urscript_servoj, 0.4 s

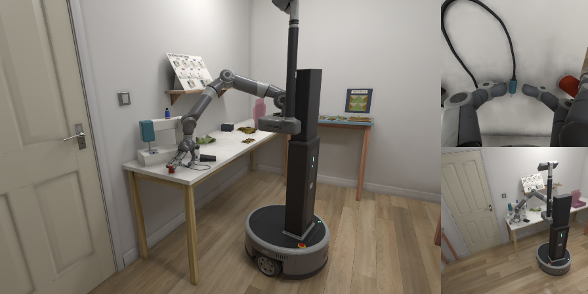R joints -27 64 36 85 -57 44 -20, 453 519 12, 1 14 -99, 3 99 14, 26, tips 0 -25 158, 30 124 157, 0 24 160, -30 123 159. Torso joints 773. Base. Camera -646 1466 533, 63 -73 -27, -77 -64 -3
servoj([-0.4711, 1.1219, 0.6255, 1.4840, -0.9985, 0.7761, -0.3431])
rq_move(211)
set_thumb([0.000, -0.025, 0.158])
set_index([0.030, 0.124, 0.157])
set_middle([0.000, 0.024, 0.160])
set_ring([-0.030, 0.123, 0.159])
set_torso([0.773])
set_base([0.000, 0.000, 0.0000])

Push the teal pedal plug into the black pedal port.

servoj([-0.4760, 1.1349, 0.6186, 1.4781, -1.0013, 0.7656, -0.3378])
rq_move(213)
set_thumb([0.000, -0.024, 0.158])
set_middle([0.000, 0.022, 0.160])
set_ring([-0.030, 0.125, 0.156])
